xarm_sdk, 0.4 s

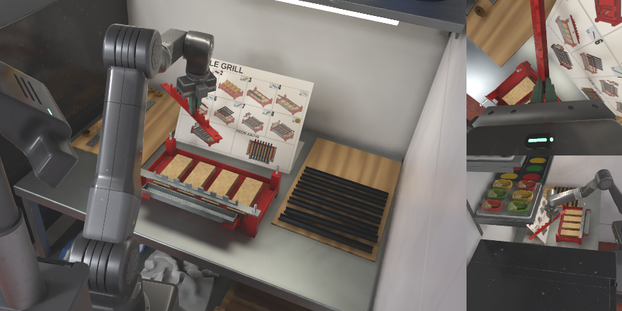R 679 -52 188, 9 8 -99, 64 -77 -1, 5. Base. Camera -506 -308 982, 78 8 -62, 15 -99 6
arm.set_servo_cartesian([679.4, -51.8, 187.5, -179.6, -7.2, 39.5])
arm.set_gripper_position(38)
base.move(0.0, 0.0, 0.0)

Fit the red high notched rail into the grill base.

arm.set_servo_cartesian([633.3, -124.5, 185.2, -179.5, -8.0, 56.2])
arm.set_gripper_position(0)
base.move(-0.1, -0.2, 0.0)
